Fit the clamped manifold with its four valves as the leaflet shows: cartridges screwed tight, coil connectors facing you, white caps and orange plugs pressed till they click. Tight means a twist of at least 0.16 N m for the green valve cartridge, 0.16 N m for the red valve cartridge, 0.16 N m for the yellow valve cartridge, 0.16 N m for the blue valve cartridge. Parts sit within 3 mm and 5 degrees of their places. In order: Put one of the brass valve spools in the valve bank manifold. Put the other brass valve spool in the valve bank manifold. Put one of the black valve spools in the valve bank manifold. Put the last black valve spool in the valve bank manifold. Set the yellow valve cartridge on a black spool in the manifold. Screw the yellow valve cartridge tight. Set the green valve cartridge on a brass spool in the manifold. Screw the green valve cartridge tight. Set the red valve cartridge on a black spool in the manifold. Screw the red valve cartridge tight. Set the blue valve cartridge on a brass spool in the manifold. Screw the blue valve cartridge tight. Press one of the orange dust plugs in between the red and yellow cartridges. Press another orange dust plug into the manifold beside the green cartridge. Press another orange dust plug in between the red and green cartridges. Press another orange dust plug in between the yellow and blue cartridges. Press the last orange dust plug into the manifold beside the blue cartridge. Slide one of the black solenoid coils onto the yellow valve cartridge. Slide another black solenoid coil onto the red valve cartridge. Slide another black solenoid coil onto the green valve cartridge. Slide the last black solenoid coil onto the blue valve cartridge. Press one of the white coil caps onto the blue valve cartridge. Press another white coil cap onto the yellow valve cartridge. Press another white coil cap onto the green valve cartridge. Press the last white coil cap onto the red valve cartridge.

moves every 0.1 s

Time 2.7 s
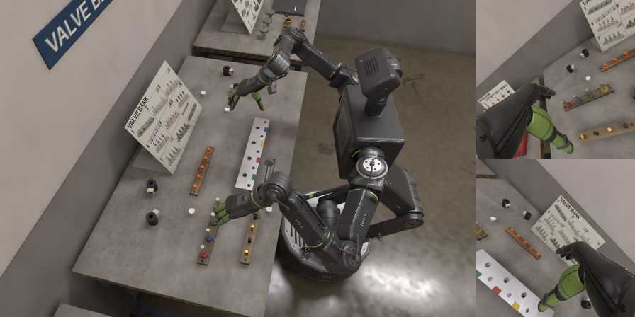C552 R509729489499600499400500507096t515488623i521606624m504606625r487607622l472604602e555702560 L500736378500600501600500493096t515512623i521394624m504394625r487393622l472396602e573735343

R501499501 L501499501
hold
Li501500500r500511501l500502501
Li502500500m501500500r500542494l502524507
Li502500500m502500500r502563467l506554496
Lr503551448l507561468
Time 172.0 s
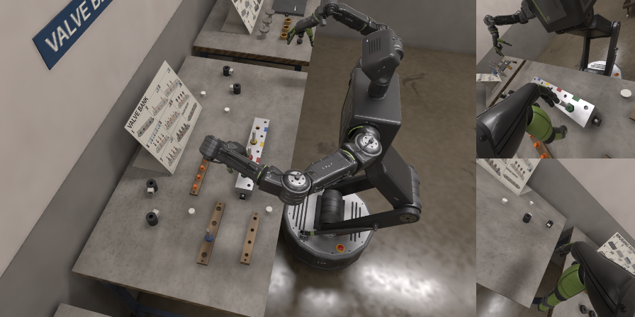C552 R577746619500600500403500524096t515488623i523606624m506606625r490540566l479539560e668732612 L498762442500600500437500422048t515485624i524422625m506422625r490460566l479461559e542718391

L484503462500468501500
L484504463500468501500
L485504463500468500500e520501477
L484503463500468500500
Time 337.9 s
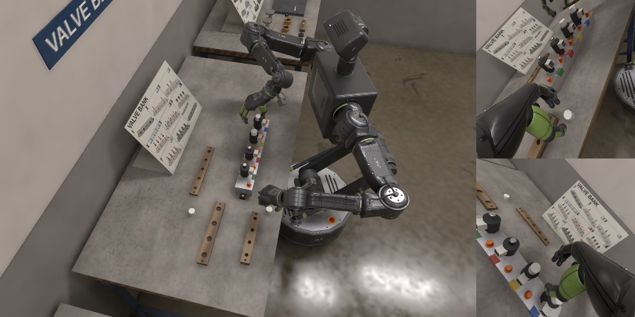C552 R516759507497600499401497490045t515517624i524578625m506577625r490540564l479540558e516708580 L531785415499600502564502424042t515481624i523425626m507425625r490460566l479461560e620733388

R497488561r500500502e512496562 L499518508500509501500
R498491562i500499500 L500509503500504501500
R498491561l500499501
R497491562
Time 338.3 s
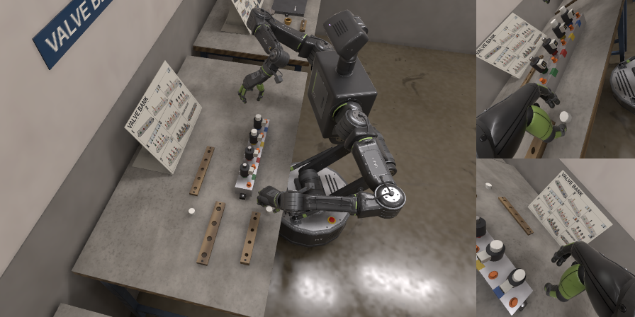C552 R515755534497600499401497490044t515517624i524577625m506577625r490541566l479539560e524709609 L531788416498600502560503420042t515481624i523425626m507425625r490460566l479461560e617732388

R497491562501499499500
R497491562e549513563
R496491562e556515558
R497491562
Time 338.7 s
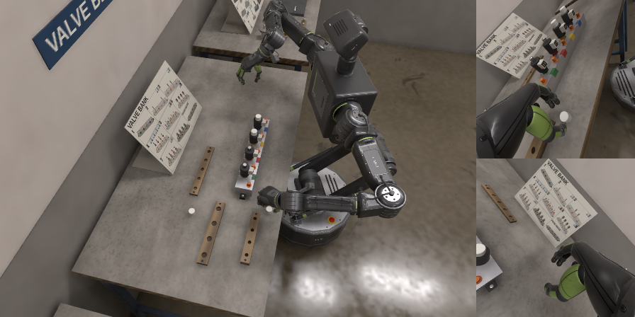C552 R514752561499600499401499489044t515517624i524577625m506577625r490541566l478539560e545715637 L531788416498600502560503420042t515481624i523425626m507425625r490460566l479461560e618732388

R497492562
R496492563501500500500
R496491563
R497491562
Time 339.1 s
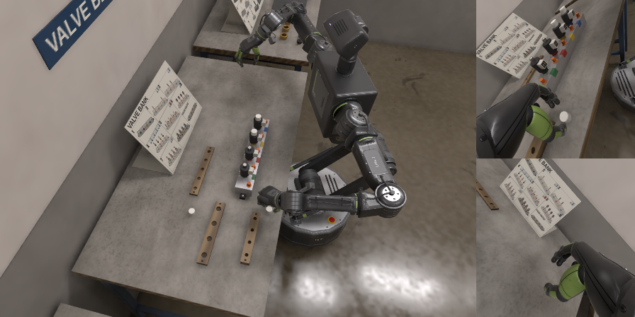C552 R513748587499600499401499489044t515517624i524577625m506577625r490541566l478539560e572725651 L531788416498600502560503420042t515481624i523425626m507425625r490460566l479461560e618732388

R496492563
R496492562
R496492562e531513501
R497493558e520512499
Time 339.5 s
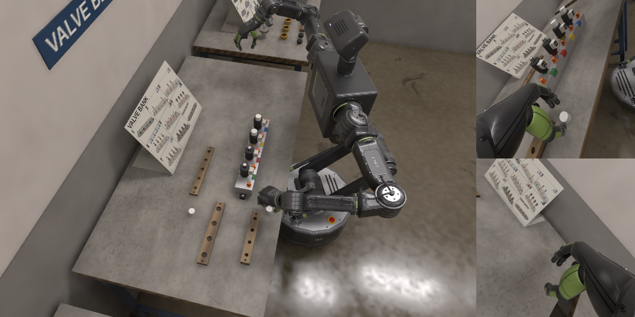C552 R511745614500600499401499489044t515517624i524577625m506577625r490541566l478539560e591731654 L531788416498600502560503420042t515481624i523425626m507425625r490460566l479461560e618733388

R497495551501500500500
R498501537
R499507521
R499505508 L500500500
